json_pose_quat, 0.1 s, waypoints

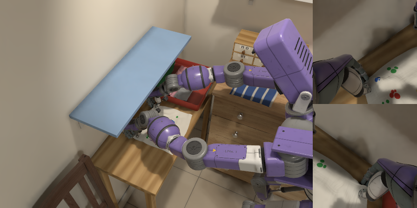R 750 -65 17, 0 1 -100, 100 3 0, 14, tips 15 32 125, 21 61 125, 4 61 125, -12 61 121. L 744 146 16, 0 0 -100, -100 -2 0, 14, tips 15 -32 125, 21 -61 125, 4 -61 125, -12 -61 122. Base. Camera 190 826 1168, 35 -58 -73, -88 -48 -4
{"right": {"position": [0.750, -0.065, 0.017], "rotation": [0.003, -0.696, -0.718, -0.003], "gripper": 0.014, "thumb": [0.015, 0.032, 0.125], "index": [0.021, 0.061, 0.125], "middle": [0.004, 0.061, 0.125], "ring": [-0.012, 0.061, 0.121]}, "left": {"position": [0.744, 0.146, 0.016], "rotation": [0.000, -0.716, 0.698, 0.000], "gripper": 0.014, "thumb": [0.015, -0.032, 0.125], "index": [0.021, -0.061, 0.125], "middle": [0.004, -0.061, 0.125], "ring": [-0.012, -0.061, 0.122]}, "base": [0.000, 0.000, 0.000]}

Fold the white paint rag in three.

{"right": {"position": [0.752, -0.066, 0.017], "gripper": 0.019, "thumb": [0.015, 0.029, 0.125], "index": [0.021, 0.064, 0.125], "middle": [0.004, 0.065, 0.125], "ring": [-0.012, 0.065, 0.121]}, "left": {"position": [0.745, 0.147, 0.016], "gripper": 0.019, "thumb": [0.015, -0.029, 0.125], "index": [0.021, -0.065, 0.125], "middle": [0.004, -0.065, 0.125], "ring": [-0.012, -0.065, 0.122]}}
